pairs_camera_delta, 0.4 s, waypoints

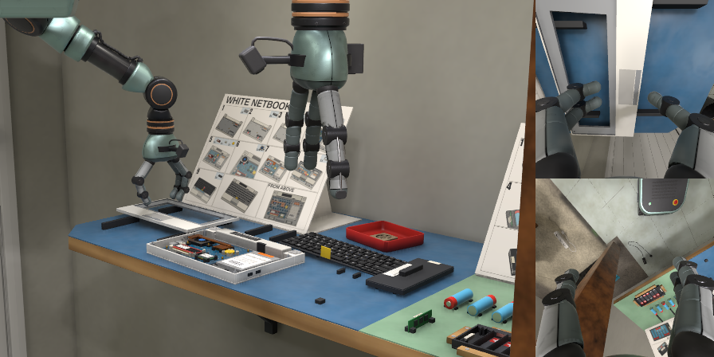R 54 -10 844, 0 98 20, -21 -20 96, 126, tips 0 -75 146, 12 74 147, -12 74 147. L -234 45 1755, -1 98 20, -71 14 -69, 62, tips 0 40 139, 12 -39 140, -12 -39 140. Base. Camera 467, 0 -98 -20

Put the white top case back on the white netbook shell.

R: position x=+0 y=+0 z=-1 rotation rx=+0.0 ry=+0.0 rz=-0.1 | L: position x=-6 y=+20 z=+10 rotation rx=-2.0 ry=-0.6 rz=+1.1 grip=+1 thumb thumb_x=+0 thumb_y=+0 thumb_z=+0 index index_x=+0 index_y=+0 index_z=-1 middle middle_x=+0 middle_y=+0 middle_z=+0 | base forward=+1 left=+0 turn_left=+0.0
